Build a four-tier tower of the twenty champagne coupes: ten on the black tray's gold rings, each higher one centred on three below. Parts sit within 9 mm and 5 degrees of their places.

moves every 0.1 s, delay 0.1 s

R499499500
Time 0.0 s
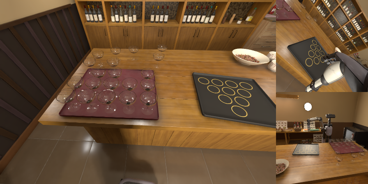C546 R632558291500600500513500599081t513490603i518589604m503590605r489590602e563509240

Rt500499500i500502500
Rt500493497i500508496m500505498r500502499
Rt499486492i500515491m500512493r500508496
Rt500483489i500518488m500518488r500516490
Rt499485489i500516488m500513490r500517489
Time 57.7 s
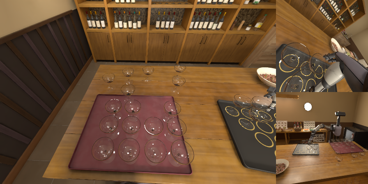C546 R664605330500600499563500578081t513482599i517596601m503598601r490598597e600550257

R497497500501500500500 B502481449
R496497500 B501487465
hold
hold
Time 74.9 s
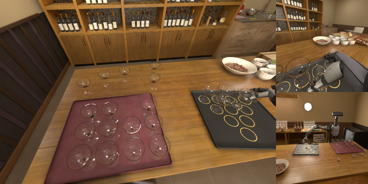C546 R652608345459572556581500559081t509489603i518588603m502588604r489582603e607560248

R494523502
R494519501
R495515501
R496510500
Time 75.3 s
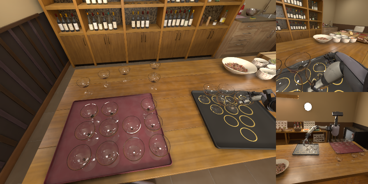C546 R650615346459572556581500559081t509489603i518588603m502588604r489582603e607563249

R497506500
hold
hold
hold
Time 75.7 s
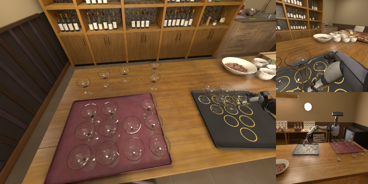C546 R650616346459572557581500559081t510490603i518588603m502588604r489582603e607564249

Rt499508502i499497501m500496500r501497500
Rt500503501i500499500m500499500r500499500
R499499500t500499500i500501500m500501500r500501500
R499498500t500498499i500502500m500502500r500502500
R500497500t499497498i500503500m500503500r500503500
R500494500t499496498i500504500m500504500r500504500
R499488500t500490494i499510494m500509496r500513495
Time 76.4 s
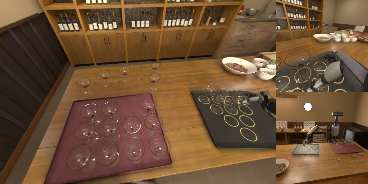C546 R650616346459572556581500559081t511486601i519592603m502591604r489584603e607564249

R499480500i499507496m501507497
R498471500t501496498r501510495
R496464500500499500500t502501501
R488463502499496499500
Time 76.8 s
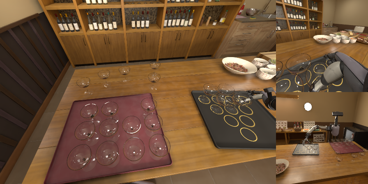C546 R650609346459571556581500559081t511480599i518597601m503598601r489597598e606560249

R479467504498493498500t501502500i500503498
R462475508497488497500
R447482511496484496500
R434489513495480495500i500503498
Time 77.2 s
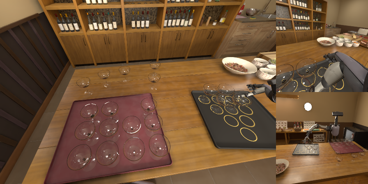C546 R643601348456573552576500565081t512482599i517596601m503598601r490598597e605555248

R428495513495479495500
R424498511495478494500
R423500509495478494500
R422499507496478494500e492486505
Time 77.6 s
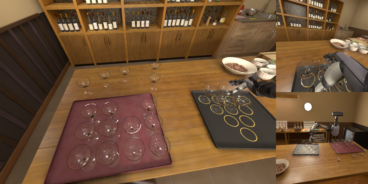C546 R621599351451579537559500580081t512482599i517596601m503598601r490598597e603549248

R422500505496478494500
R422500503497478494500
R422500501497478493500
R422500499498478493500
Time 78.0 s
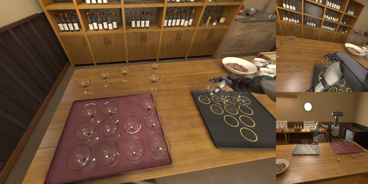C546 R597600353449583521539500592081t512482599i517596601m503598601r490598597e600544250

R422500497498478493500
R422500495498478493500
R422500493499478493500
R422501491499478493500
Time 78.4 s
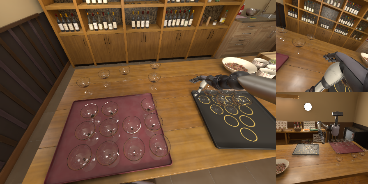C546 R570600351453588506513500599081t512482599i517596601m503598601r490598597e594537255

R422501489500478493500
R423501487500478493500
R423501486501478492500
R424501484501478492500
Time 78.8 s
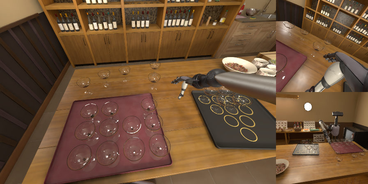C546 R547601348461592496489500599081t512482599i517597601m503598601r490598597e587532260

R423501482501478493500
R424501479502478493500
R424500477502478493500
R425500475503478493500e469490515
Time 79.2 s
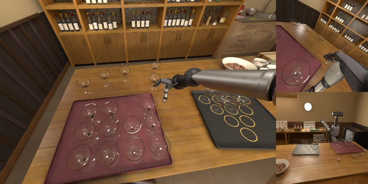C546 R523601342470595489466500594081t512482599i517597601m503598601r490598597e577528266

R425501473503478494500e467491515
R426501472504478494500e465491514
R427501470504478494500e461491513
R428501469505478494500
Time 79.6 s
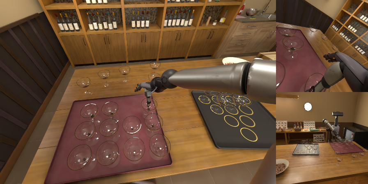C546 R504601334479597487447500585081t512482599i517597601m503598601r490598597e569525269

R428502466505478494500
R430502465505479495500
R430501463505479495500
R432501461505479496500
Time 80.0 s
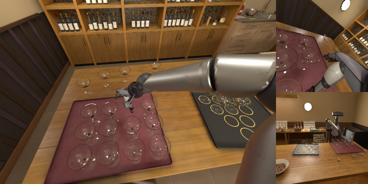C546 R479602323489599489427500568081t512482599i517597601m503598601r490598597e552522273

R432501459506478496500i500502498
R434501457506478496500
R435502457506478497500
R440504457506479497500
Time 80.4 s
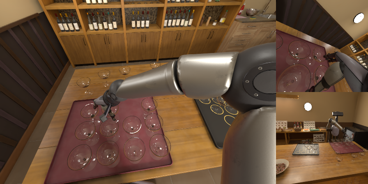C546 R461603312496600493414500551081t512482599i517596601m503598601r490598597e541521273

R445506460506481498500
R457511467505484498500
R470514475504488499500
R483513485
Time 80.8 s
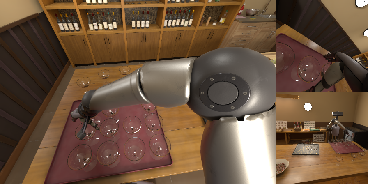C546 R445605300500600498406500533081t512482599i517596601m503598601r490598597e528522272

R492508493501496500500
hold
hold
hold
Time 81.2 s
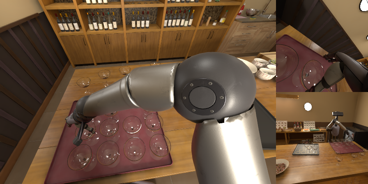C546 R442608298500600500404500528081t512482599i517596601m503598601r490598597e523524272

hold
Re505503506
Re509507511
Re513511516
Re515514519
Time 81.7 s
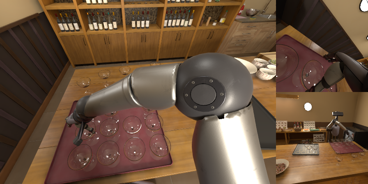C546 R442608298500600500404500528081t512482599i517596601m503598601r490598597e524524274

Re517518521
Re518522524
Re519527526
Re519531527
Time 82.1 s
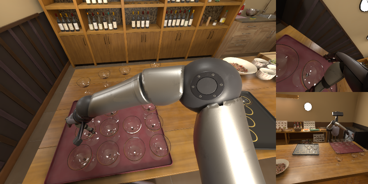C546 R442608297500600499404500528081t512482599i517596601m503598601r490598597e531532282

R500502501e514526520
R501506500e507518512
R501513500e500510506
R500520498e497510506
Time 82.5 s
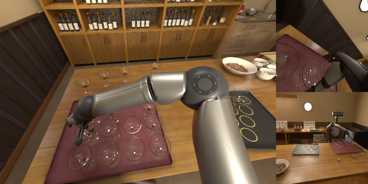C546 R442609298500600500404500528081t512482599i517596601m503598601r490598597e534538287

R499521499e496510506
R499519499e496508504
R500512500e497505502
Re499502501
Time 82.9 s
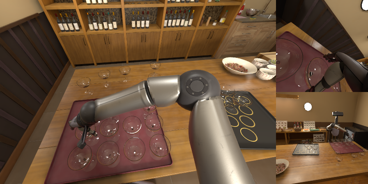C546 R442615298500600500404500528081t512482599i517596601m503598601r490598597e533541288

hold
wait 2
Rt501500501i501499501m500498502r499498502
Rt502504502i501497501m500495501r499495502
Rt501508504i501495502m500495501
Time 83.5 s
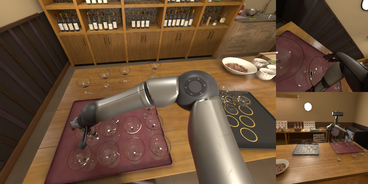C546 R442616298500600500404500528081t513481599i518596601m503597601r489597598e532541289

Rt498504502i500495502m500495501r499495502
Rt496508503i500495502m500495501r500495502
Rt496510503i500495502m500495501r500495502
Rt496511503i500495502m500495501r500495501
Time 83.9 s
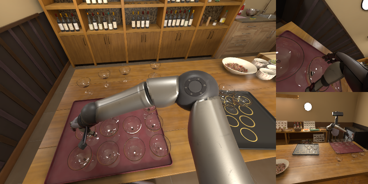C546 R442616298500600500404500528081t512487602i518590604m503592602r488592600e532541289

Rt496511502i500496501m500495500r500495501
Rt497512502r500495501
Rm499495500r501495501
Rt500512503m499495501r501495501
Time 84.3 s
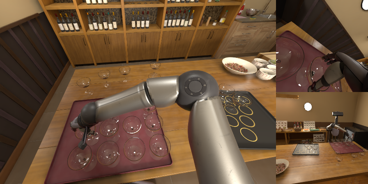C546 R442616298500600500404500528081t507492603i518588605m504589603r488586602e532541289

Rt501512503
hold
hold
R499493500
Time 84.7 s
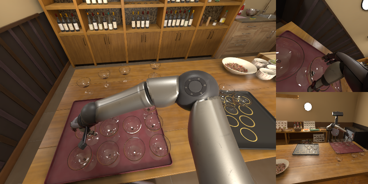C546 R442616298500600500404500528081t508491603i518587604m503589603r489586602e532541289

R499483500
R500466500
R501451501
R505438502501502500500e518486493
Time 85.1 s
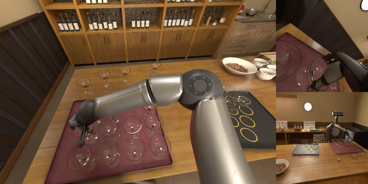C546 R442610298500600500404500528081t509491603i518587604m503589603r489586602e534540288

R508433504501503500500
R512438507500505500500
R516449510500507500500
R525466515500511500500
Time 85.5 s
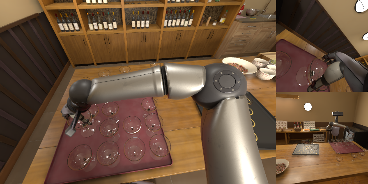C546 R444591300500600500405500532081t509491604i518587604m503589603r489586602e539535286

R535480521500516500500
R546491526500520500500e536489488
R554496530500523500500
R559498531500525500500
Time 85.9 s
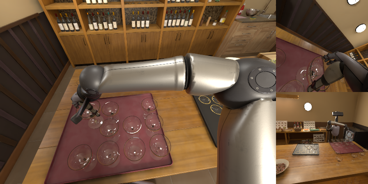C546 R458584307500600500414500550081t509491604i518587604m503589603r489586602e551530281

R561499531500526500500
R562499530500526500500e538492480
R562499528500526499500e536495480
R563500526500526499500e535497480
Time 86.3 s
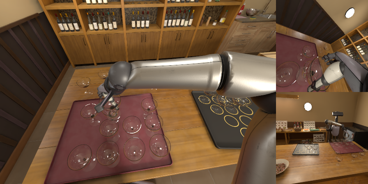C546 R477584317499600500431499572081t509491604i518587604m503589603r489586602e563527275

R563499525500526499500e532498479
R564499523500526500500e531499478
R564499522500526500500e530500478
R565499520500526500500e528501478
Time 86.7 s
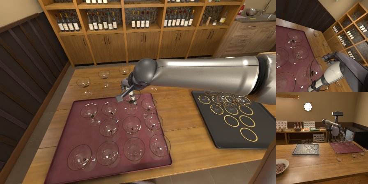C546 R494584324499600500451500587081t509491604i518587604m503589603r489586602e571527270

R566500518500526499500e526502479
R566499517500526499500e525503479
R566499515500526499500e524505480
R566499514500526499500
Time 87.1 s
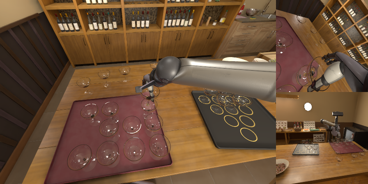C546 R515584330499600500477500597081t509491604i518587604m503589603r489586602e580528263

R567499512500526499500
R567499511500526499500
R567499509500527499500e519508482
R567499507500526500500
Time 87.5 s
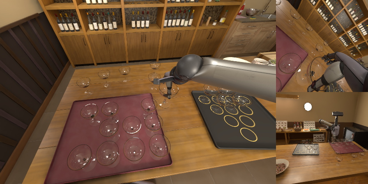C546 R537584334500600500505500600081t509491604i518587604m503589603r489586602e587530257

R567499506500526500500
R568499504500526499500
R568499503500526499500e514509486
R567499501500526499500e513510487
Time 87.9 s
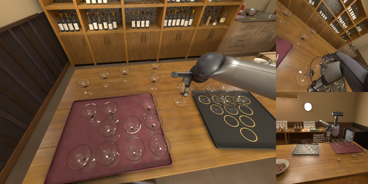C546 R558584336499600500533500594081t509491604i518587604m503589603r489586602e592532251

R567499499500526499500e513511488
R568499497500526499500
R568499496500526499500
R568499494500526499500
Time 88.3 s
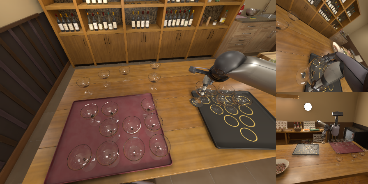C546 R580584336500600500558500581081t509491604i518587604m503589603r489586602e596536248

R567498493500526499500
R567498491500526499500e507509494
R567499489500526500500e507509496
R567499487500526500500e507510497
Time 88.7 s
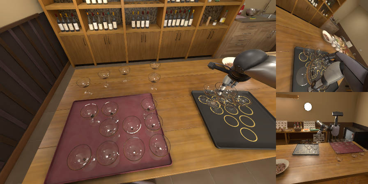C546 R602584334500600500579500562081t509491604i518587604m503589603r489586602e598538245

R566499485500526499500e505507499
R564499484500526499500e504507501
R561501483500525499500
R551507485500521499500
